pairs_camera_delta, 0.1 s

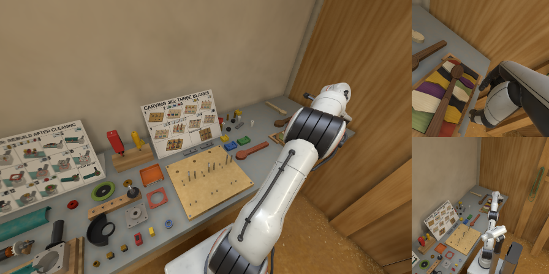R 622 -29 866, 0 75 66, 87 -32 36, 37, tips 21 26 177, 22 107 178, 9 62 105, -14 57 94, -31 56 84. Base. Camera 672, 0 -75 -66

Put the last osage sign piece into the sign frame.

done
